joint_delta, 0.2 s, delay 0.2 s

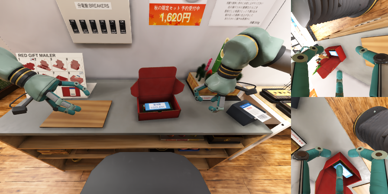R joints 107 56 -87 117 -119 124 83, 421 -265 178, 5 0 -100, -44 90 -3, 46, tips 0 -31 133, 27 16 133, -27 16 133. L joints 82 75 -60 113 -80 98 112, 381 272 210, 0 -70 -71, -16 70 -69, 92, tips 0 55 146, 47 -27 147, -47 -27 147. Torso joints 256. Base. Head 0 42. Camera 105 13 499, 74 -1 -67, 0 -100 1

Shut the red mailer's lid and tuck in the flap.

R501497502503501502507501t500500500i500500499m500500500 L498505500499503501491499t500500500i500500500m500500500 B519411471
